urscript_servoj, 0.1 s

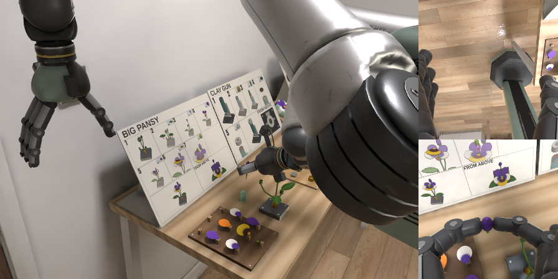R joints 101 -3 -144 121 -81 -60 -35, 531 -126 156, 82 -6 -57, -6 -100 1, 10, tips 0 -16 129, 23 87 141, 0 12 131, -23 86 141. L joints 121 -23 110 89 84 29 -63, 562 343 379, 0 0 -100, 0 -100 0, 126, tips 0 76 145, 23 -74 147, 0 -74 147, -23 -74 147. Torso joints 815. Base. Camera -13 533 667, 65 -61 -45, -67 -74 3
servoj([1.7563, -0.0509, -2.5153, 2.1184, -1.4183, -1.0514, -0.6081]) # right
rq_move(235) # right
set_thumb([0.000, -0.016, 0.129]) # right
set_index([0.023, 0.087, 0.141]) # right
set_middle([0.000, 0.012, 0.131]) # right
set_ring([-0.023, 0.086, 0.141]) # right
servoj([2.1201, -0.3931, 1.9209, 1.5545, 1.4577, 0.5024, -1.1005]) # left
rq_move(0) # left
set_thumb([0.000, 0.076, 0.145]) # left
set_index([0.023, -0.074, 0.147]) # left
set_middle([0.000, -0.074, 0.147]) # left
set_ring([-0.023, -0.074, 0.147]) # left
set_torso([0.815])
set_base([0.000, 0.000, 0.0000])

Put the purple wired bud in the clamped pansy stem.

servoj([1.7608, 0.0599, -2.5644, 2.1733, -1.3569, -1.1332, -0.6960]) # right
rq_move(255) # right
set_thumb([0.000, -0.013, 0.127]) # right
set_middle([0.000, 0.007, 0.129]) # right
set_ring([-0.023, 0.087, 0.140]) # right
servoj([2.1210, -0.3930, 1.9204, 1.5546, 1.4582, 0.5031, -1.1007]) # left
set_base([0.000, 0.000, 0.0004])
